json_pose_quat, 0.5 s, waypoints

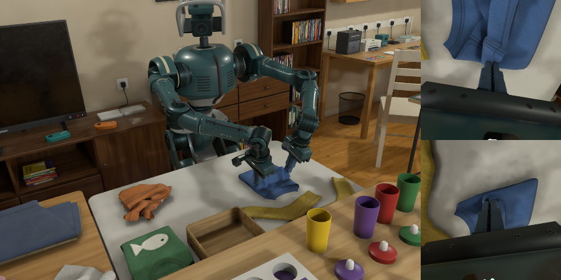R 529 -62 810, -27 15 -95, -96 -7 26, 3. L 523 81 812, -25 -16 -95, -97 3 25, 2. Base. Camera 1433 -692 1496, -81 40 -42, 47 88 -6
{"right": {"position": [0.529, -0.062, 0.810], "rotation": [0.039, 0.715, -0.682, -0.149], "gripper": 0.003}, "left": {"position": [0.523, 0.081, 0.812], "rotation": [0.147, 0.696, -0.702, -0.034], "gripper": 0.002}, "base": [0.000, 0.000, 0.000]}

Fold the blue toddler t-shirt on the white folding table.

{"right": {"position": [0.536, -0.062, 0.794], "rotation": [0.046, 0.714, -0.682, -0.154], "gripper": 0.000}, "left": {"position": [0.530, 0.082, 0.796], "rotation": [0.147, 0.696, -0.702, -0.035], "gripper": 0.000}, "base": [-0.001, 0.000, 0.000]}
